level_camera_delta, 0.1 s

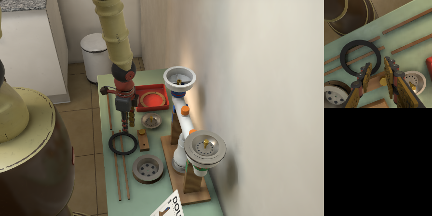R -113 949 837, -1 100 -1, 21 1 98, 30. Camera 1011, 2 71 70, 100 -2 0

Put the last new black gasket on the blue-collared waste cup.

R499510502499500506500
